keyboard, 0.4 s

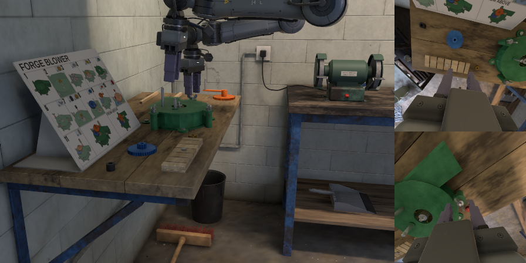R -19 272 1452, 0 100 0, 59 0 80, 40. L -71 157 1049, -11 99 2, 19 0 98, 36. Base. Camera 1217, 0 29 96, 100 0 0

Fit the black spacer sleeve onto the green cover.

R> d34 r49 w21 i1 q4 j2 L> a47 f51 s52 q9 l2
